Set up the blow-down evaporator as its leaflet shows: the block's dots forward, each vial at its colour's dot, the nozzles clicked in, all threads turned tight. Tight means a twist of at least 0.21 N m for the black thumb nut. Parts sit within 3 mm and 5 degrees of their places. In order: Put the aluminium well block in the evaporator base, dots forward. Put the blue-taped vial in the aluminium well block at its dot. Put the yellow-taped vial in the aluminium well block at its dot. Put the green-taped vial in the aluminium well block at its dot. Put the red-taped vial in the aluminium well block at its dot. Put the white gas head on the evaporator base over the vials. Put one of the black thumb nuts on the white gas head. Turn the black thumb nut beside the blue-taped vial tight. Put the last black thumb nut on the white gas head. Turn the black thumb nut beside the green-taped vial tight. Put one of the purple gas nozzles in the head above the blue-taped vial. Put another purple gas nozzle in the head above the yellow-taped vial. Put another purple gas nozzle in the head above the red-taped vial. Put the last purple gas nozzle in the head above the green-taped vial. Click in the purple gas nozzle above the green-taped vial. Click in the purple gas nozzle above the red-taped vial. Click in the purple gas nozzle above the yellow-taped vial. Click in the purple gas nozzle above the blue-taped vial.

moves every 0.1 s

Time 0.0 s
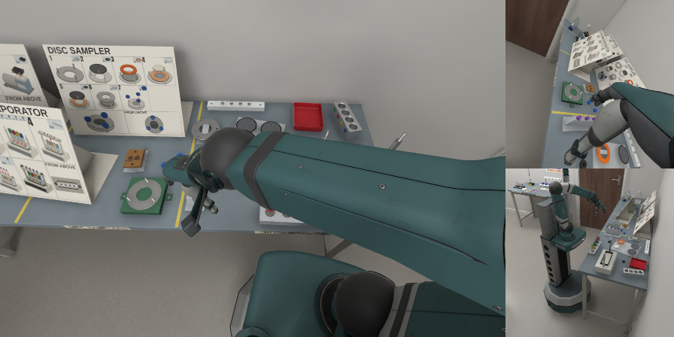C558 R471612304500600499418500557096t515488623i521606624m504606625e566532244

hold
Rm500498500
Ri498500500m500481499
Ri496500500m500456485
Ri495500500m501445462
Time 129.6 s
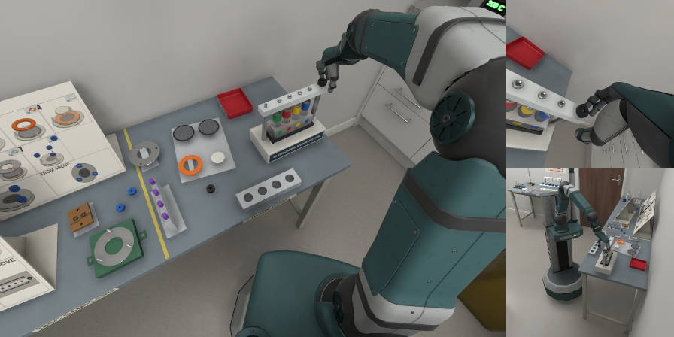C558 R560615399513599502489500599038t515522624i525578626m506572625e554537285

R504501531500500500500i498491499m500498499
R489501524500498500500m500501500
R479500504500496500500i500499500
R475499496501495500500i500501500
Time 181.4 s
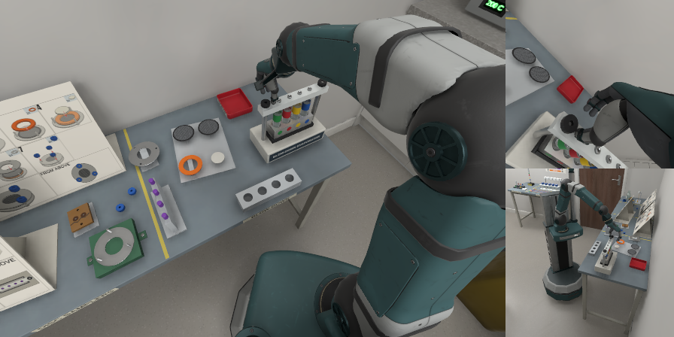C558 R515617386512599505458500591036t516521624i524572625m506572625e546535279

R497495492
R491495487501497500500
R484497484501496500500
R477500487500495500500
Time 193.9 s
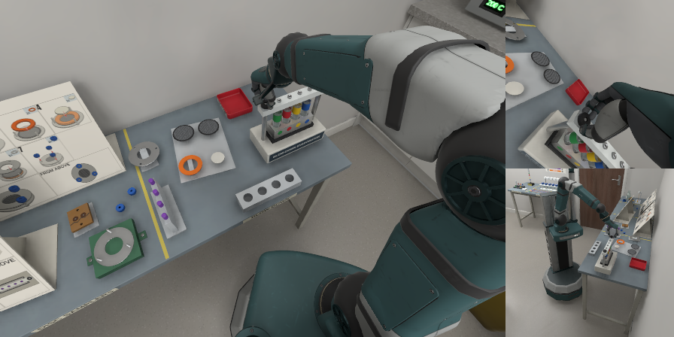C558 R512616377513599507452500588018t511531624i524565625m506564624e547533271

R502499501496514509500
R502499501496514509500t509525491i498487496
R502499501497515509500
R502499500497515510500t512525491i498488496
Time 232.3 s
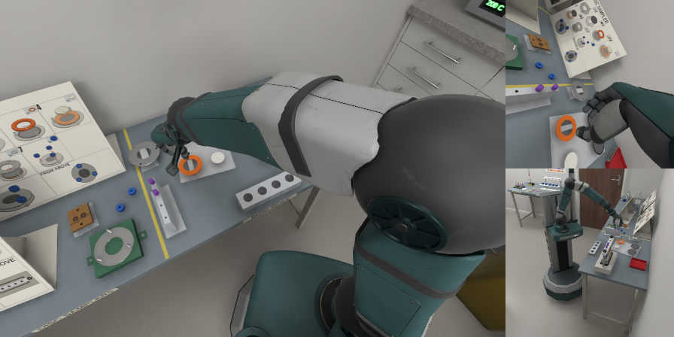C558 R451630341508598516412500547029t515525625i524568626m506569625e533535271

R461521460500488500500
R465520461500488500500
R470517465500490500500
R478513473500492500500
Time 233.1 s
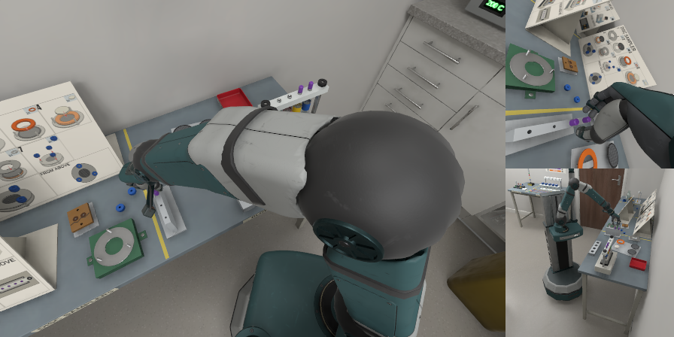C558 R435640323506598518404500529029t515525625i524568626m506569625e523538271

hold
hold
R500500500
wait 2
R500505500
R499510500
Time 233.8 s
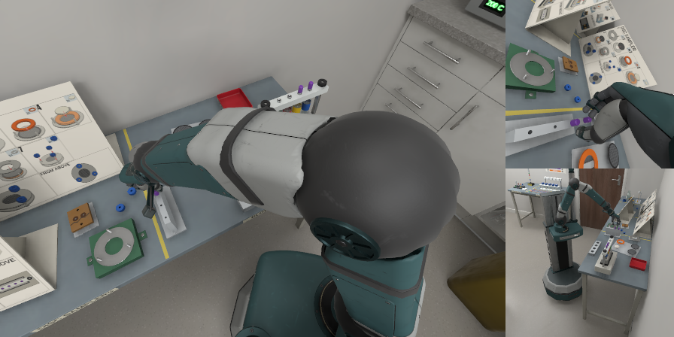C558 R435641323506598518404500529029t515525625i524568626m506569625e523538271

R499513501
R500514500
R501513500
R500511500
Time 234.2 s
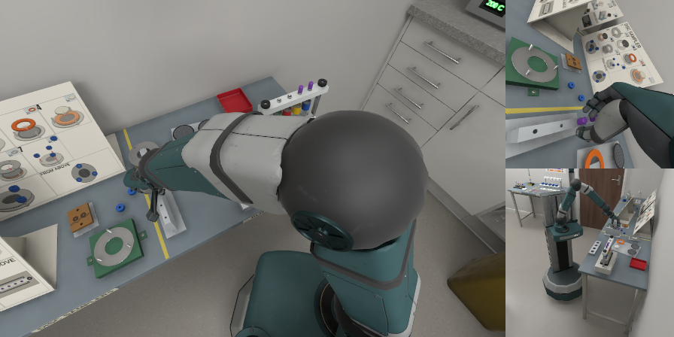C558 R435647323506598518404500529029t515525625i524568626m506569625e520540273

R500506500
hold
hold
Rt500507500i500494500m500495500
hold
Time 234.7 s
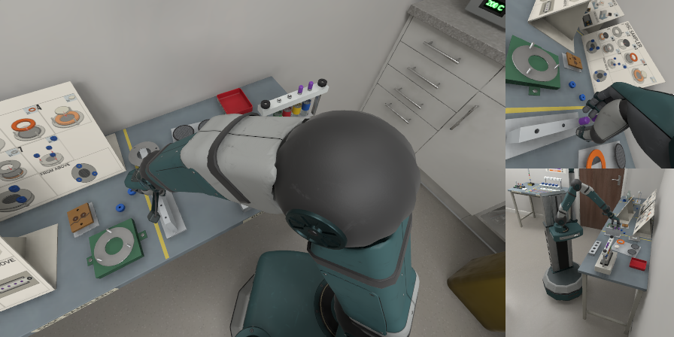C558 R434648323506598518404500529026t515526625i524567626m506568625e519540273

Rt500506500i500494500m500495500
Rt500506500i500493500m500495500
Rt500505500i500494500m500495500
Rt500506499i500493499m500495500
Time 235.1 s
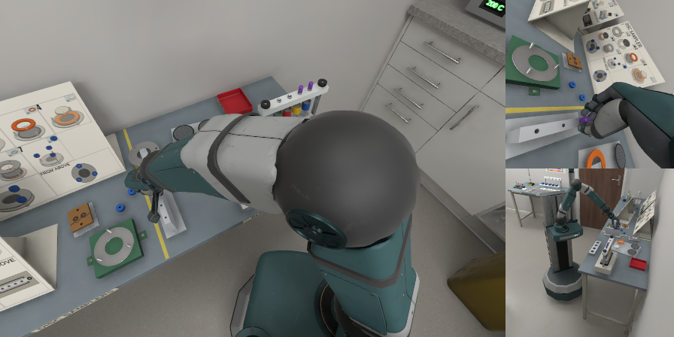C558 R434648323506598518404500529011t515534625i524559626m506561625e519540273

Ri500493499m500495500
Rt500501499i499498499m500495500
Rm500495500
Rm500497500
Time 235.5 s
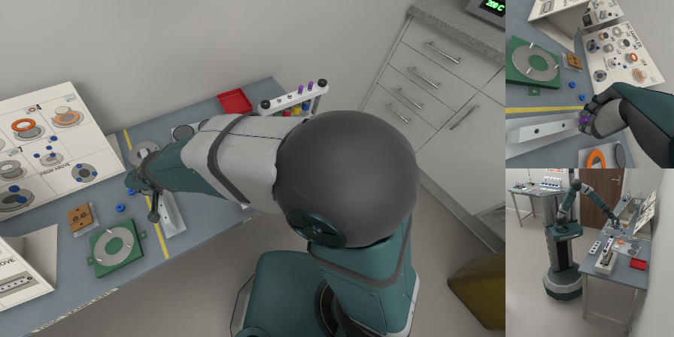C558 R434648323506598518404500529007t514534625i524556625m506555626e519540273

Rt501506499i499496499m500500499
Rt501508498i500495499m500500499
hold
Rm500498499
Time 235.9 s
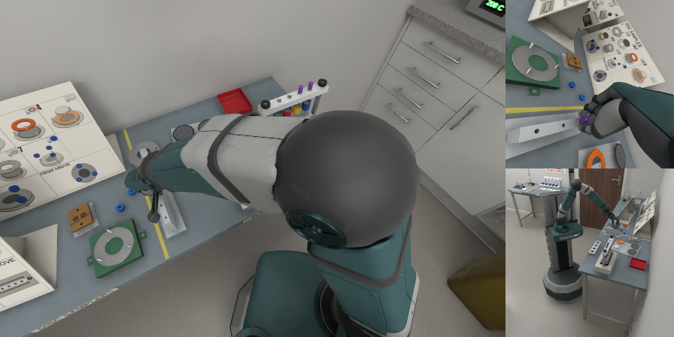C558 R434648323506598518404500529006t514535624i525556626m506556625e519540273

hold
hold
R500490500
R500479500
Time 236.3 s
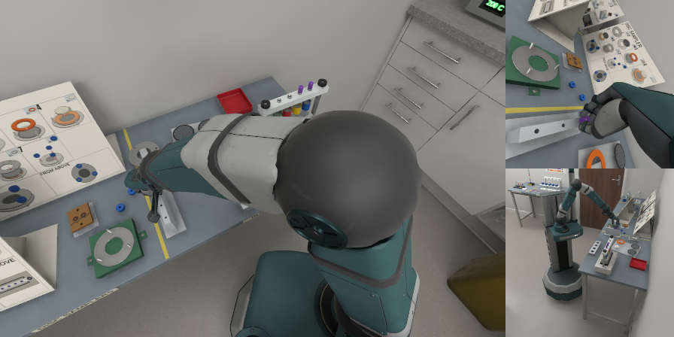C558 R435646323506598518404500529006t514535624i525556626m506556625e520540273

R501470500m500497499
R501466500t501507498
R500464501
R501464502
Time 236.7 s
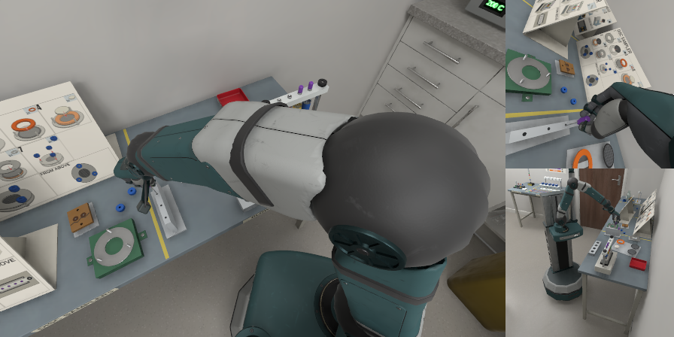C558 R434633323505598518404500529005t514535624i525556626m506555625e526537269

R509465511500503500500
R518466521500506500500
R526471530500508500500
R533476536500510500500t501506499m500498499
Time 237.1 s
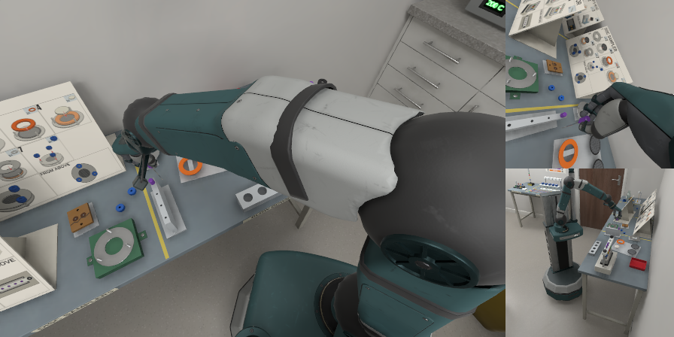C558 R441619330507598518407500536005t514536624i525556626m506555625e533534267

R537479538500511500500
R540479538500511500500t501507498
R541479536500511499500t501508497i498495498m500497498
R543480534500511499500t501509497
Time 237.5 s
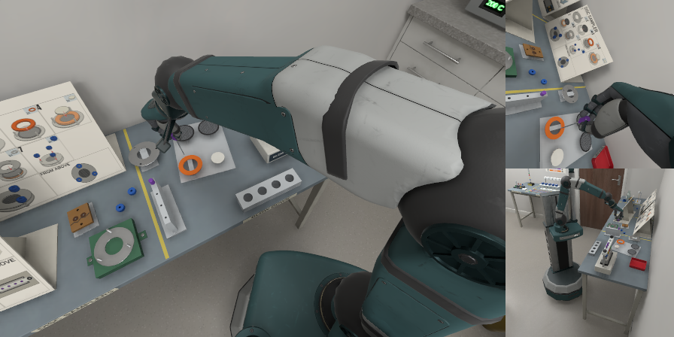C558 R456610345509598516414500551005t514536624i525556626m506556625e539533266

R544480532500511500500
R546479531500512500500
R547478529500512500500t502508498
R548479527500511499500
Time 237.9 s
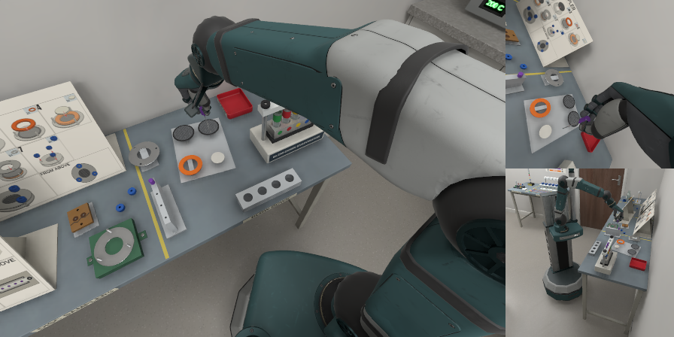C558 R474601357512598514424500565005t514536624i524556625m507555625e544532264

R549479525500511499500
R550479524500512499500
R552481523501512500500
R553484523501512500500
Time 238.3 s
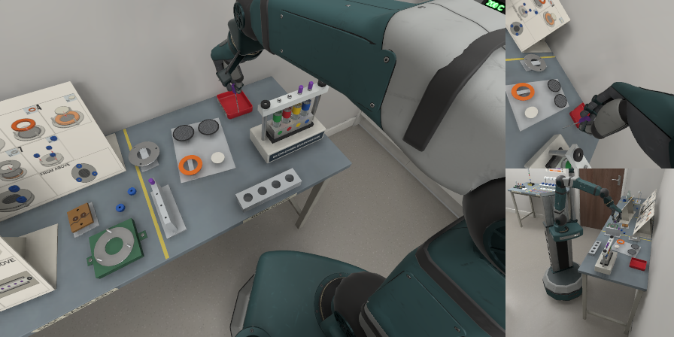C558 R494592367514598512435500576005t514536624i524556626m507555625e548531262

R553490525500512499500
R553496527500512499500
R552502528500512499500
R551507528500512500500
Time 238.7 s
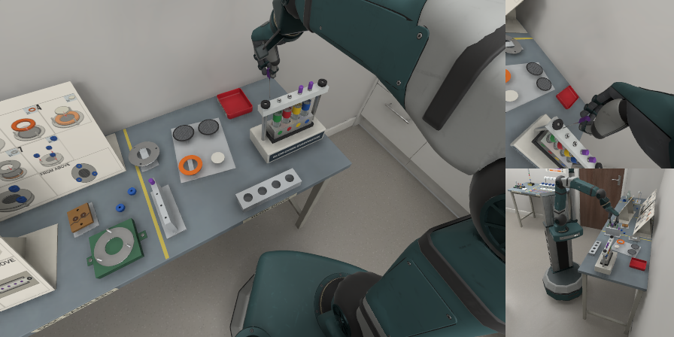C558 R515590377516598509450501587005t514536624i524556626m507555625e549532265

R546509526500510500500
R538510521500508499500
R527507514501505499500
R517504508501503500500
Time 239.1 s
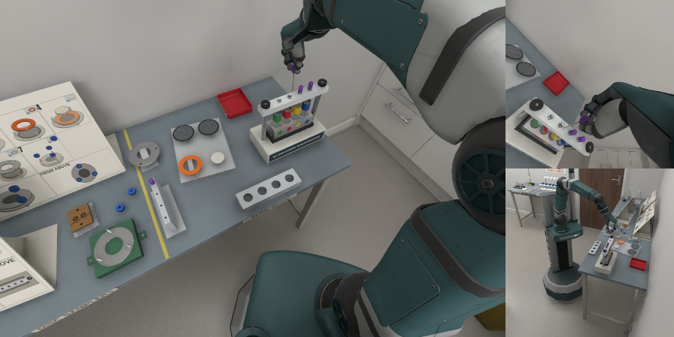C558 R530594386517598507461501592005t514536624i524556626m507555625e550532270

Rt501506498i499496499m500499499
R503501501500501500500
hold
R501500500
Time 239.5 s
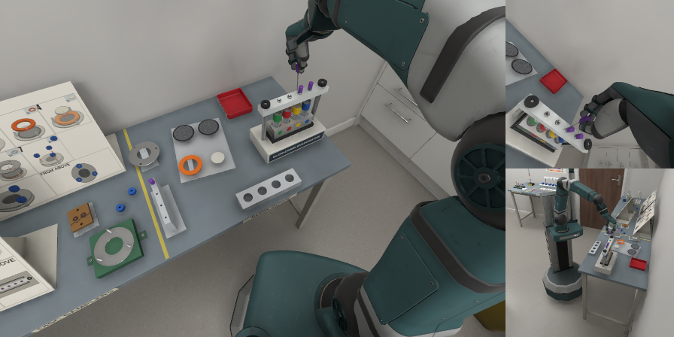C558 R532594387517598507462500593006t514536624i524556626m507556625e550533271

hold
hold
hold
R499500500501503502500
R498501501501506505500
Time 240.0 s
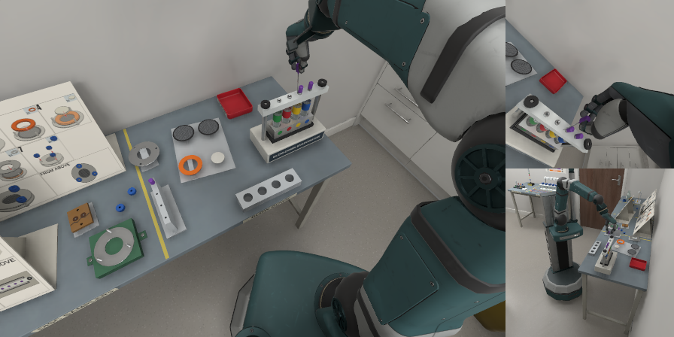C558 R532594387516598507464500593006t514536624i524556626m507556625e550533270

R497502501501509507500
R496504501501510508500
R497505500501507506500
R498506500501504503500
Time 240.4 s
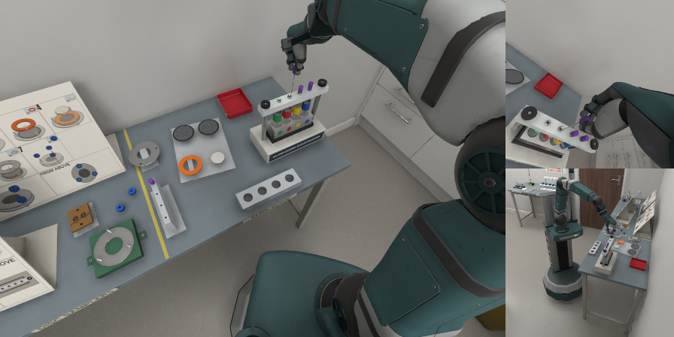C558 R530595387507600507475495597006t514536624i524556626m507556625e550532270

R499508500
R500509500
R500506500500500500500
hold
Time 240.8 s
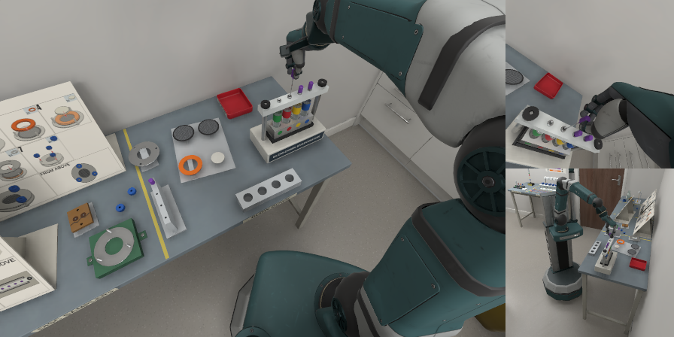C558 R530599387506600507477495597006t514536624i524556626m507556625e550532270

hold
hold
hold
R500505500501500500500
R499511500
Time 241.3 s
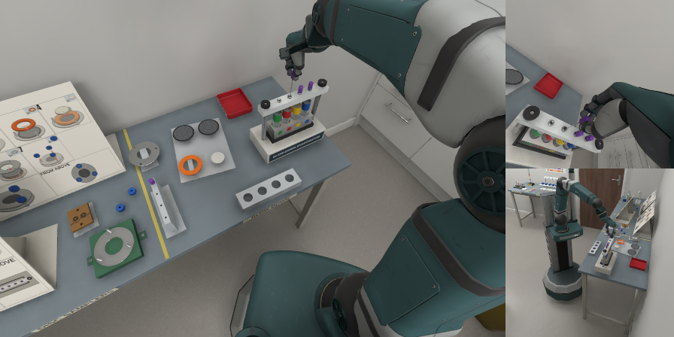C558 R530600387506600508477494597006t514536624i524556626m507556625e550532270

R499517500
R500521500
R500523499
R500522499
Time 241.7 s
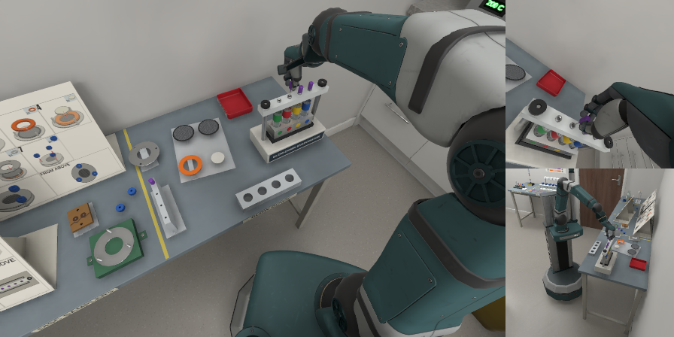C558 R530609387506600508476494597006t514536624i524556626m507556625e550533272

R500520500
R500517500
R500510500
R500504500
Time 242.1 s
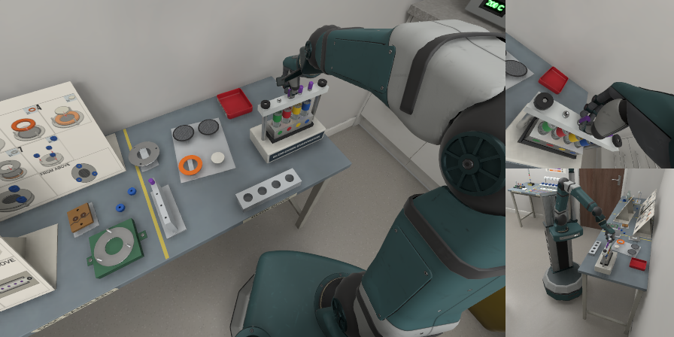C558 R530615387506600508476494597006t514536624i524556626m507556624e550533274

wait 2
Rt501503499i500498499m500499500
Rt500501500i500501500m500500501
Rt500498500i500502500m500502500
Rt500496500i500504500m500505500
Rt500490500i500512500m500511500
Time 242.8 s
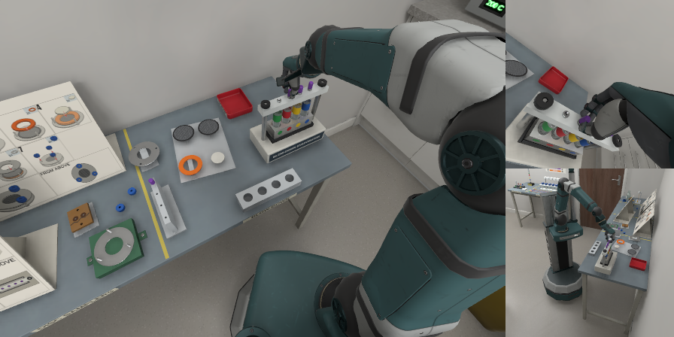C558 R530615387506600508476494597010t514534624i524558626m507558625e550533274

Rt501492500m500510500
Rt501495500i499507499m500506500
Rt501499500i499501499
Ri500499500
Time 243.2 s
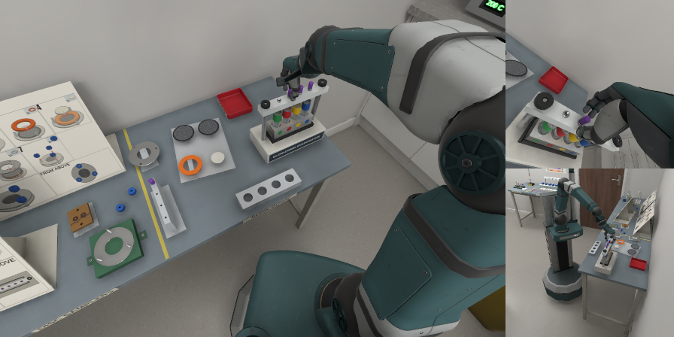C558 R530615387506600508476494597027t515526624i524568625m507567625e550533274

hold
R500495500
R500487500
R498479499500499500500t500499500i500501500m500501500
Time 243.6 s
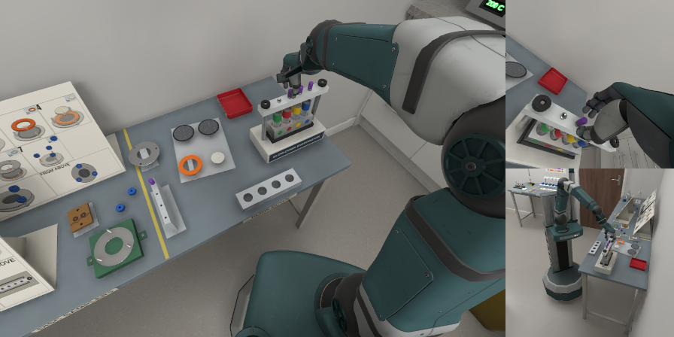C558 R530611387506600508476494597026t515526624i524567626m507567625e550533273

R494472497500498499500
R483474492500495499500
R467482484500491499500
R456491479500488499500
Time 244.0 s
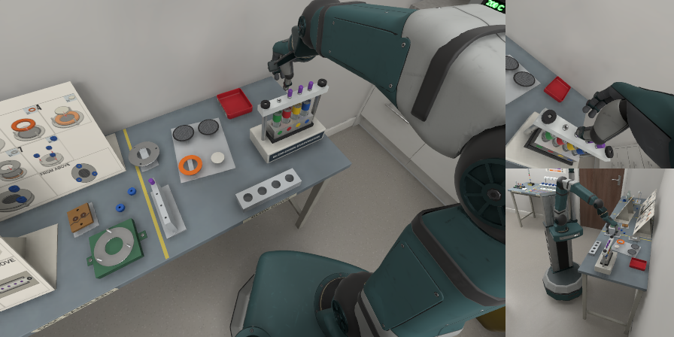C558 R520602383507599509467494594028t515525624i524568626m507568625e549532269

R452497476499487498500
R451501476499486498500
R450506478500486499500
R449513480500487499500
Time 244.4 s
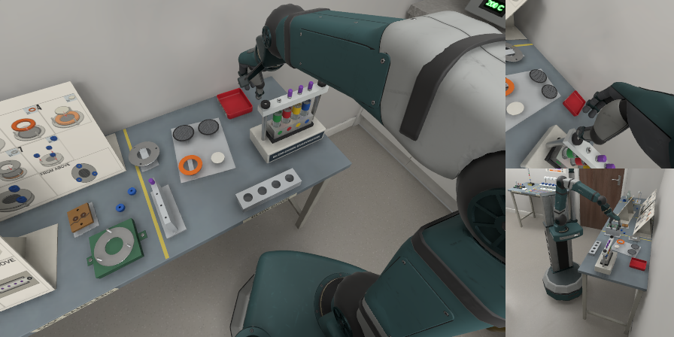C558 R501603373508599510449495586028t515525624i524568626m507568625e548532266

R450518483500487499500
R450521484500487499500
R451522483500488499500
R452523481500488499500
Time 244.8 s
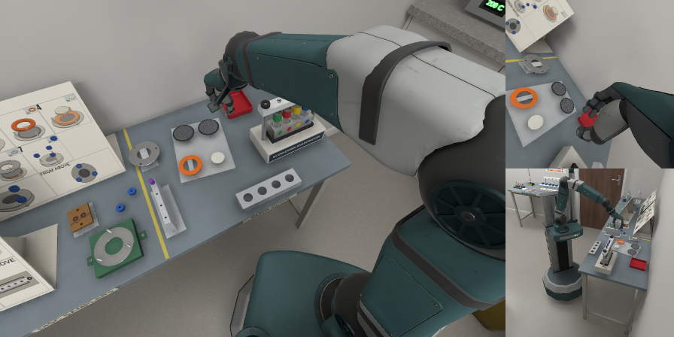C558 R481612367508599511434497575028t515525624i524568626m507568625e543533269

R453522480500488499500
R453521478500488499500
R454522476500488499500
R456522474501488499500
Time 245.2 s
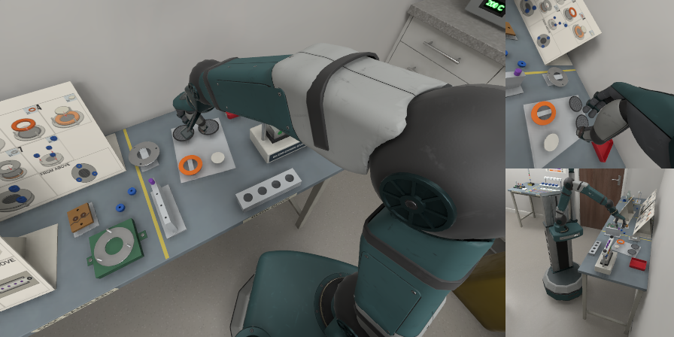C558 R463621358508599513422498562028t515525624i524568626m507568625e537535273

R457521473501488500500
R458521471500489500500
R458521470500489499500
R460521468501488499500
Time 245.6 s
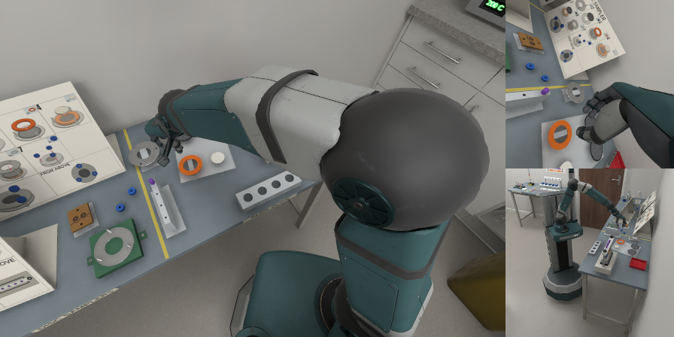C558 R445630346508599515412499548028t515525624i524568626m507568625e529537275

R461521466501488499500
R465519467500490499500
R471516471500491500500
R479512478501493500500
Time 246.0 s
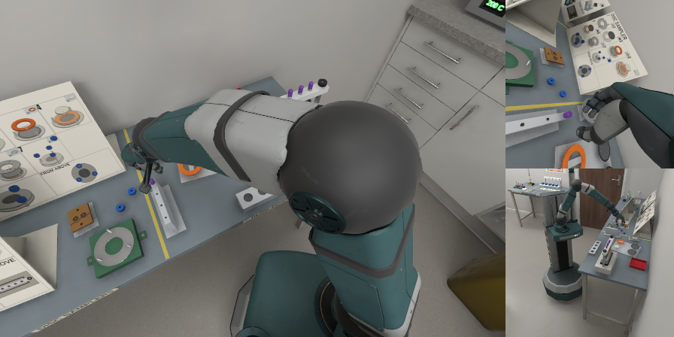C558 R433638334507598517406500535028t515525624i524568626m507568625e521540276

R487507485500496500500
R493503492500498500500
hold
R499500499
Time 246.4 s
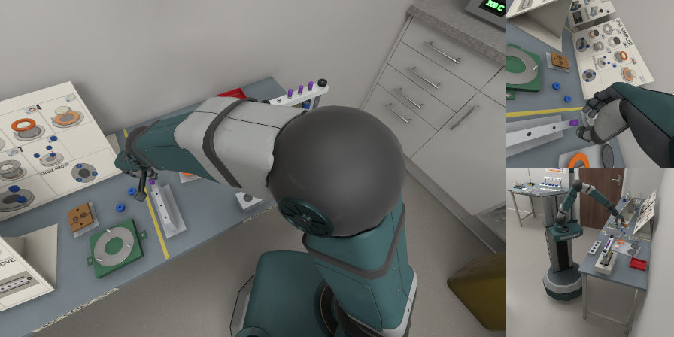C558 R430639331506598518405500532028t515525624i524568626m507568625e519541275

hold
hold
hold
R500505500
R500511500
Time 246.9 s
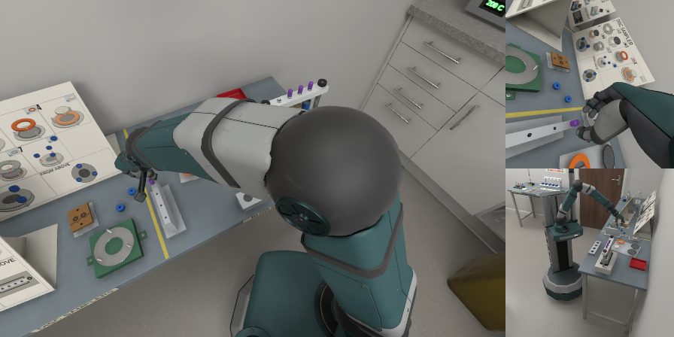C558 R430641331506598518405500532028t515525624i524568626m507568625e518541276

R500514500
R500513500
R500512500
R500511500
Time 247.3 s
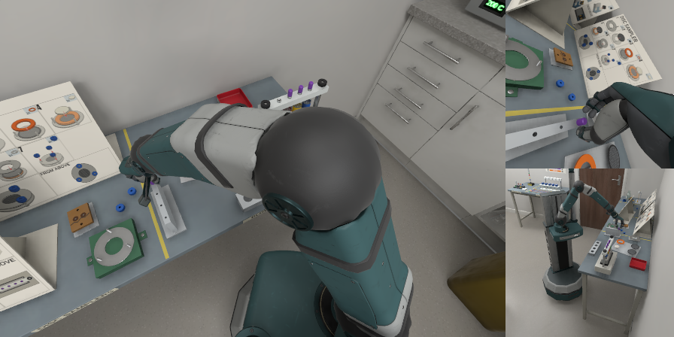C558 R429646331506598518405500532028t515525624i524568626m507568625e516543277

R500507500
R501502500
hold
Rt500505500i500494500m500496500
hold
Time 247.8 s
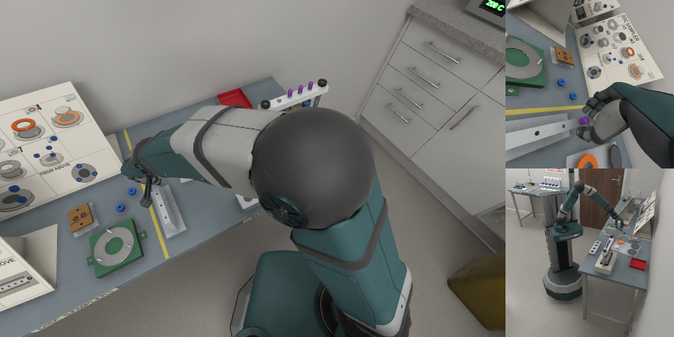C558 R430647331506598518405500532026t515526624i524567626m507567625e515543277

Ri500494500m500496500
Rt500504500i500494499m500496500
Rt500504500i500494499m500496500
R500500500t500504500i500495500m500496500
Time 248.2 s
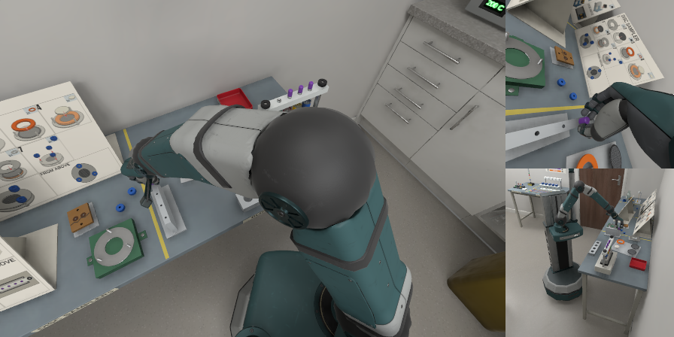C558 R430647331506598518405500532014t515532624i524559625m507562625e515543277

Rt500504500i500496500m500496500
Rt500504500i499496500m500496500
Rt500499500i499500500m500496500
Rm500495500
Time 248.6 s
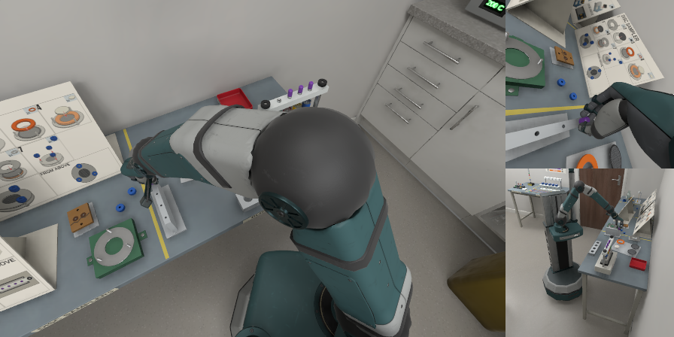C558 R430647331506598518405500532008t515534625i524556626m507558625e515543278

Rt501504499i500498499m499500500
Rt501509498i500496499m499500499
Rt501508498i500497499m500501499
Ri499497499m500499499
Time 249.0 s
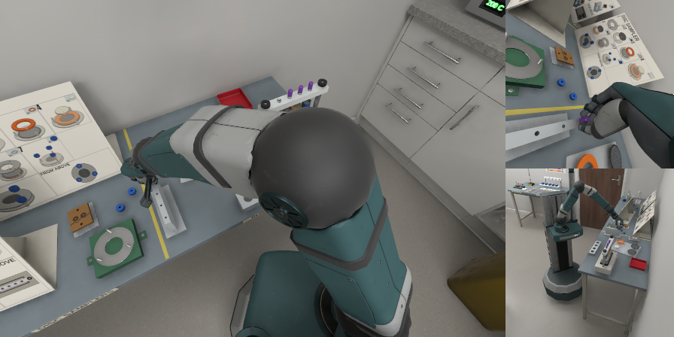C558 R430647331506598518405500532007t515535624i524556625m506557625e515543278

Ri499496499m500498499
hold
hold
R500490500
R500480500
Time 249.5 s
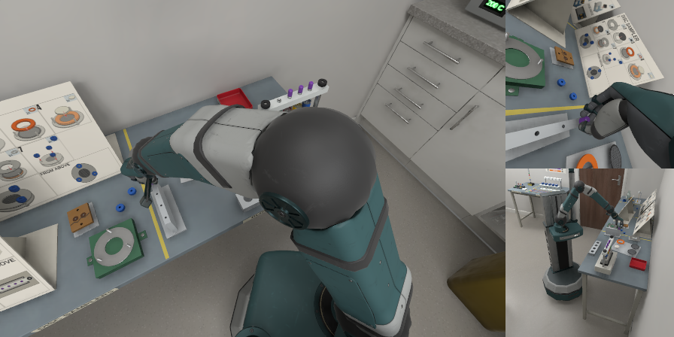C558 R430646331506598518405500532006t515535624i524556626m506557625e516543277

R500472500t501506498i499495498
R500469500
R500467501
R502466501m500498499
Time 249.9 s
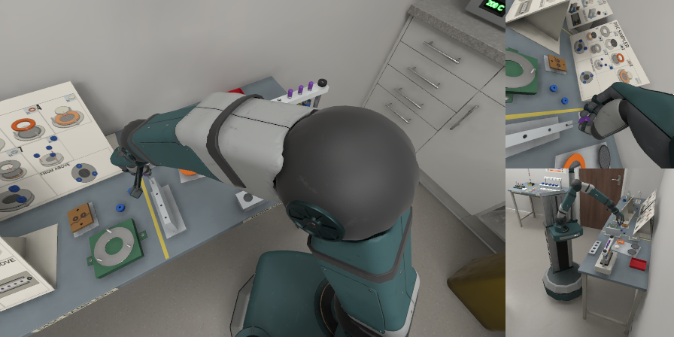C558 R429634331506598518405500532006t515535624i524555625m506557625e520540274

R507465506500502500500t501507498
R514464513500504500500
R524469522500506500500
R533476529500508500500
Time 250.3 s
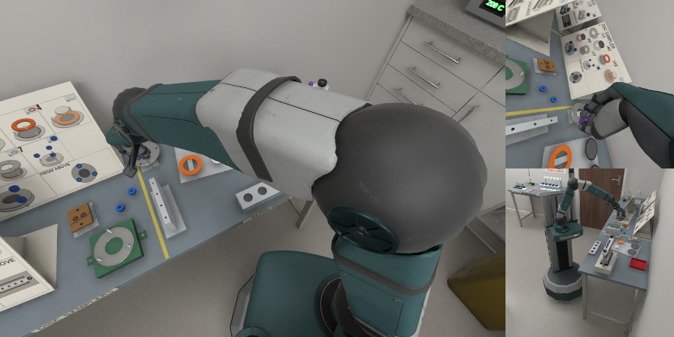C558 R435619337507598518407500537006t514535624i524555625m506557625e527537272

R538480532500510500500m500497499
R540480531500510500500i498495498
R541479529500510499500
R542478528500510499500m500498499
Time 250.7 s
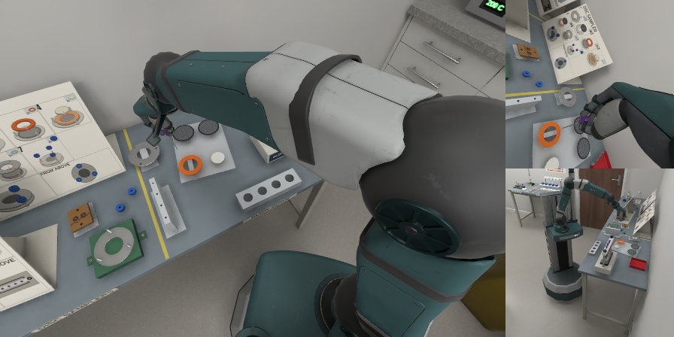C558 R451611349509598516413500550006t514535624i524555625m506557625e535534270

R544478527500510500500
R545479526500510500500
R546479524500510499500
R546479522500510499500
